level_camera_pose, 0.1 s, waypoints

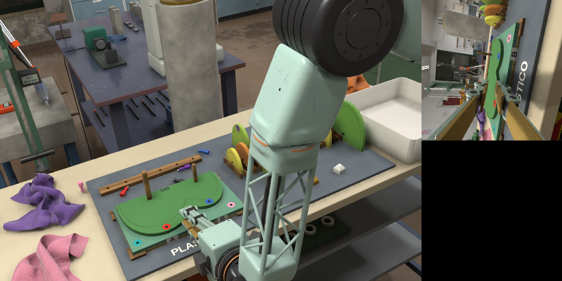R -111 689 775, -44 23 87, 11 97 -20, 20. Camera 751, -5 52 85, 100 9 0
R472672444456523587511597480020

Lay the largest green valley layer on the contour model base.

R476669443456527586517596478020
